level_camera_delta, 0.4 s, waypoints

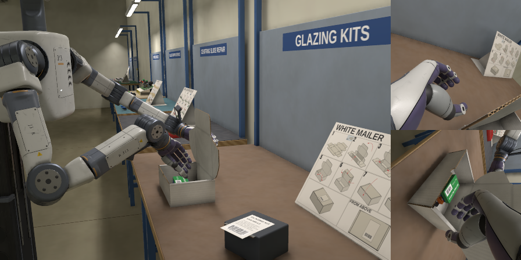R -51 365 1177, 60 80 2, -16 9 98, 33, tips 15 23 124, 21 71 126, 4 71 125, -13 71 122, -28 73 109. L 36 345 1486, 23 41 -88, -97 2 -24, 43, tips 15 -18 124, 21 -76 125, 4 -76 125, -13 -77 122, -27 -78 109. Base. Camera 480, -1 18 98, 100 3 0

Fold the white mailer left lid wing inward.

R498501505500500500504t500498500i500502500m500502500r500502500l500502500 L500500499500500500501t500500500i500500500m500499500r500499500l500500500 B500500500
